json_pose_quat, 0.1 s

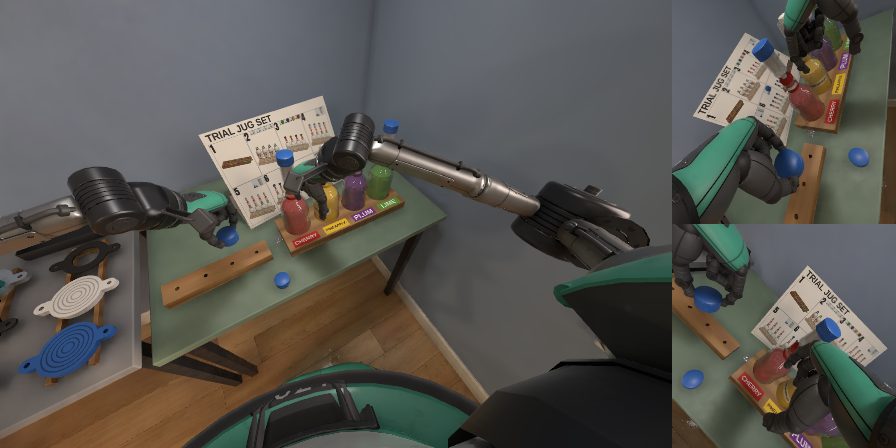R 463 -54 204, 0 -1 -100, 86 51 0, 48, tips 16 4 124, 15 89 125, 6 44 74, -10 40 66, -22 39 60. L 436 132 187, 0 0 -100, -88 48 0, 21, tips 15 -22 124, 14 -69 125, 7 -45 63, -10 -42 56, -22 -42 51. Base. Head -14 48. Camera 101 -19 576, 61 -17 -78, -24 -97 1
{"right": {"position": [0.463, -0.054, 0.204], "rotation": [0.003, 0.494, 0.869, -0.002], "gripper": 0.048, "thumb": [0.016, 0.004, 0.124], "index": [0.015, 0.089, 0.125], "middle": [0.006, 0.044, 0.074], "ring": [-0.010, 0.040, 0.066], "little": [-0.022, 0.039, 0.060]}, "left": {"position": [0.436, 0.132, 0.187], "rotation": [0.003, -0.510, 0.860, 0.001], "gripper": 0.021, "thumb": [0.015, -0.022, 0.124], "index": [0.014, -0.069, 0.125], "middle": [0.007, -0.045, 0.063], "ring": [-0.010, -0.042, 0.056], "little": [-0.022, -0.042, 0.051]}, "base": [0.000, 0.000, 0.000], "head": [-0.248, 0.831]}

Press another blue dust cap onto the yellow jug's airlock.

{"right": {"position": [0.443, -0.026, 0.160], "rotation": [0.002, 0.463, 0.886, 0.003], "gripper": 0.047, "thumb": [0.015, 0.004, 0.124], "little": [-0.021, 0.039, 0.059]}, "left": {"position": [0.458, 0.097, 0.223], "rotation": [0.003, -0.503, 0.864, -0.002], "gripper": 0.006, "thumb": [0.017, -0.046, 0.118], "index": [0.018, -0.045, 0.118], "middle": [0.007, -0.044, 0.063], "ring": [-0.010, -0.042, 0.057], "little": [-0.021, -0.041, 0.052]}, "head": [-0.246, 0.831]}
